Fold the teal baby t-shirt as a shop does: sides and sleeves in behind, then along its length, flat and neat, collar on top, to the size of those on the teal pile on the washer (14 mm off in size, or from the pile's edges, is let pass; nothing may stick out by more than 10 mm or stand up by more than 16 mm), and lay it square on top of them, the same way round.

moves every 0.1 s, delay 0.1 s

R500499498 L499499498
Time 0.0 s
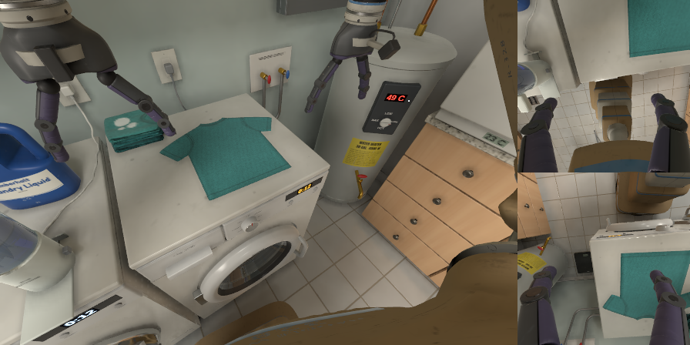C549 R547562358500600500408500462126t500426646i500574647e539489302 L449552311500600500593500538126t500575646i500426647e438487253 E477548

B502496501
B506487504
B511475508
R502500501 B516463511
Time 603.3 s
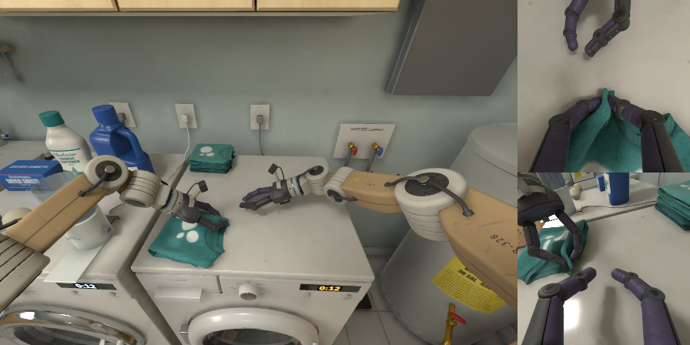C537 R492616368410543508519523595020t500482646i500518647e573561309 L474620353563574525538499408001t500511644i500493644e412569285 E491536

L500498497t500484492i500521489
hold
L500498497
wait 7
L500491497
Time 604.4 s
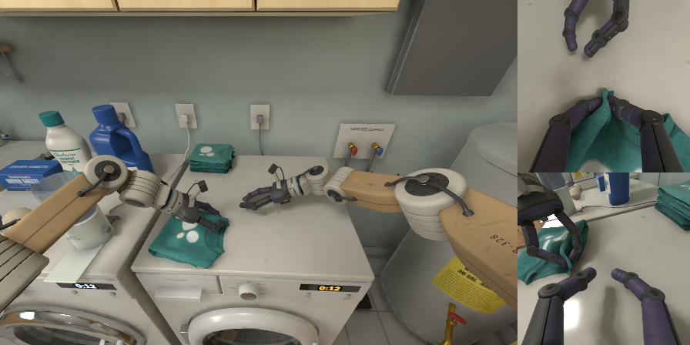C537 R492616368410543508519523595020t500482646i500518647e573561309 L474620353563574525538499408001t500510644i500493644e412569285 E491536

L499484497500500499500
L497480497501499498500
L495480496501499498500
L494481495501498498500
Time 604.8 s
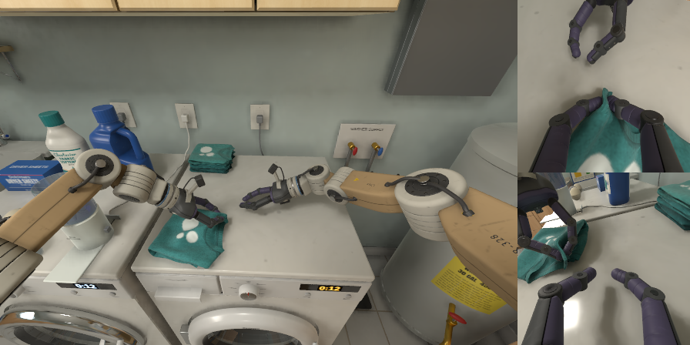C537 R492616368410543508519523596020t500482646i500518647e573561309 L473614352564572526539499408001t500510644i500493644e410568284 E491536

L493481495502498497500
L493484494502498496500
L493486494502498497500e486500494
L494488494502496497500e485500493
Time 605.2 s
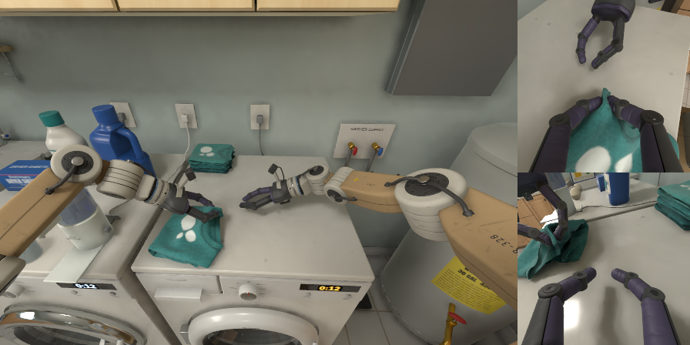C537 R492616368410543508519523596020t500482646i500518647e573561309 L470607351566569530542500409001t500510644i500493644e405569282 E491536

R500498497 L495489494502495497500e487503492
R498497493500498500500 L496491494501494497500
R496498489499497499500 L496493495501494497500
R495498487498497499500 L496492495502494497500
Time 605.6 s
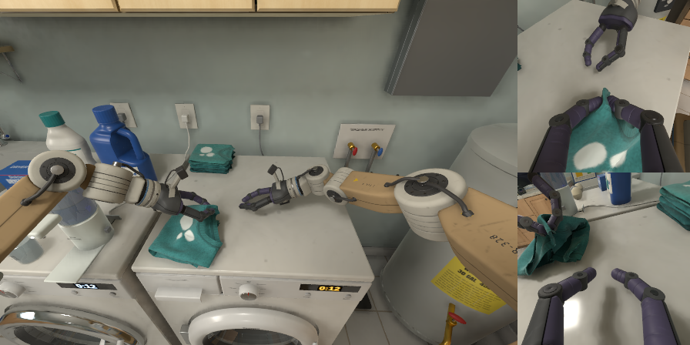C537 R491616367410543506517523596020t500482646i500518647e573561309 L468603349566565538550500413001t500510644i500493644e398572278 E491536

R495498486498497499500 L496493495502494498500
R496497486498496499500 L497493495502494498500
R496497487499496499500 L497494495501494497500
R496498487499496499500 L496494494501494497500
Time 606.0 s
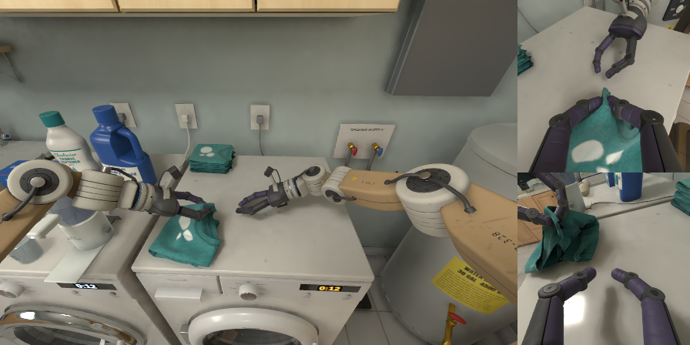C537 R489616362411545500513525596020t500482646i500518647e573559309 L466601348564562545557500418001t500510644i500493644e395576274 E491536

R495498487498496499500 L496494494502494498500
R495498487498496499500 L495494493502494498500i500522489
R495498487498497500500 L495493493502494497500
R495498487498497500500 L493494491502495497500
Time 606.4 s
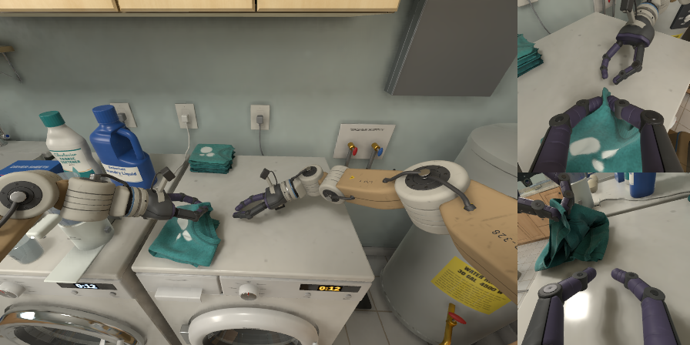C537 R487616358411546495509527596020t500482646i500518647e573558309 L464599346562559551563500423001t500510644i500493644e393578271 E491536

R496498488498496499500 L492494490503495497500i500522488
R496498487499496499500 L489494488504495496500e491513483
R496498488499497499500 L489495487503496496500
R498498492 L493496491502498498500
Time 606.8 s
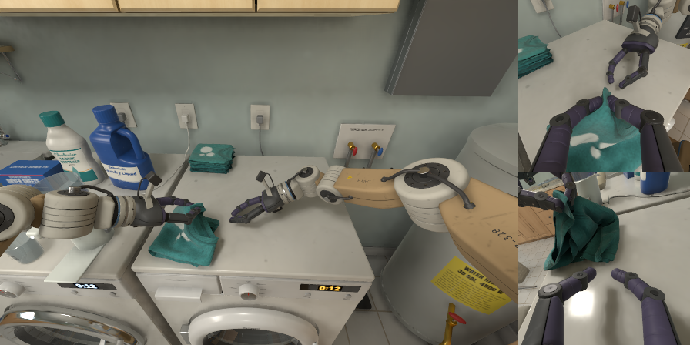C537 R485616353412546489504530595020t500482646i500518647e572557310 L460596342561553559570500428001t500510644i500493644e387583263 E491536

L498497496
R501498498500499500500
hold
hold
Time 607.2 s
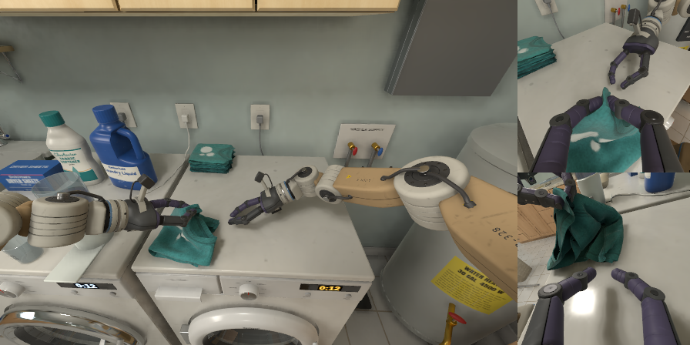C537 R484616352412547488503530595020t500482646i500518647e572556310 L459596341561552559570500428001t500510644i500493644e387583262 E491536

hold
hold
L501498500
R501499499 L501498501
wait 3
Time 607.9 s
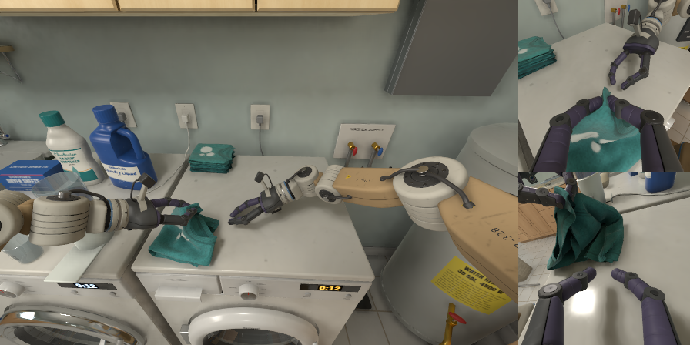C537 R484616352412547488503530595020t500482646i500518647e571557310 L459596342561552559570500428001t500510644i500493644e387583262 E491536

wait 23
R497498494
R494498490
R492498488
R492498488
R491498488500499501500
